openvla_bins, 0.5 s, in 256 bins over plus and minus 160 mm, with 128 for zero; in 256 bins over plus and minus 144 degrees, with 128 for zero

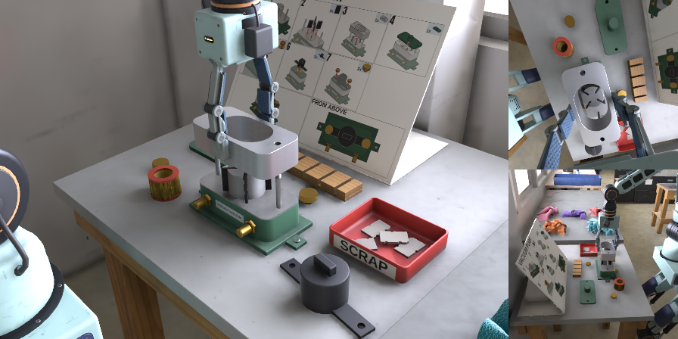R -15 -51 801, 5 86 51, 73 -38 57, 75. Camera 513, -5 -86 -51

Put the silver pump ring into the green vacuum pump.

129 138 133 128 128 128 118
